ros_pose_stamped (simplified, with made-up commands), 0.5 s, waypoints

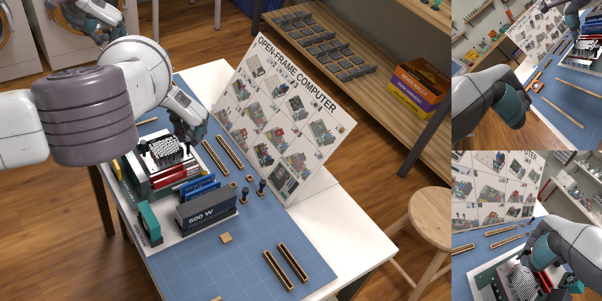R 780 -38 113, -2 0 -100, 66 -75 -1, 4, tips 21 40 153, 24 73 155, 9 56 79. L 669 327 183, 0 1 -100, -95 33 0, 0, tips 30 -54 100, 26 -60 154, 8 -54 93. Camera 501 -738 926, 33 58 -75, 91 -41 8
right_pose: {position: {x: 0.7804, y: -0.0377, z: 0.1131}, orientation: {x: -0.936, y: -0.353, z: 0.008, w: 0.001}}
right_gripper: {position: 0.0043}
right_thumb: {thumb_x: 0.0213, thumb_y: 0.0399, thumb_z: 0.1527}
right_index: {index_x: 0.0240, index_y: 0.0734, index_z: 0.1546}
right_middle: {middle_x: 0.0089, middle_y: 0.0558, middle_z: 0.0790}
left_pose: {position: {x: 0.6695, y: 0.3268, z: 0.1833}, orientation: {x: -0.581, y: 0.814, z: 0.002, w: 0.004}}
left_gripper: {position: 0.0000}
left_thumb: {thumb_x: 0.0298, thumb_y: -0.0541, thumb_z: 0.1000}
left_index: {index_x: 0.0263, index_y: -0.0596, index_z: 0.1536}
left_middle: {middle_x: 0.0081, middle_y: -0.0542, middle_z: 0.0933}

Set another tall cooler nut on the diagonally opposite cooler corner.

right_pose: {position: {x: 0.7805, y: -0.0385, z: 0.1023}, orientation: {x: -0.959, y: -0.282, z: 0.004, w: 0.000}}
right_gripper: {position: 0.0000}
right_thumb: {thumb_x: 0.0225, thumb_y: 0.0479, thumb_z: 0.1507}
right_index: {index_x: 0.0252, index_y: 0.0663, index_z: 0.1521}
right_middle: {middle_x: 0.0089, middle_y: 0.0550, middle_z: 0.0796}
left_thumb: {thumb_x: 0.0304, thumb_y: -0.0545, thumb_z: 0.1010}
left_index: {index_x: 0.0263, index_y: -0.0594, index_z: 0.1535}
left_middle: {middle_x: 0.0080, middle_y: -0.0541, middle_z: 0.0939}
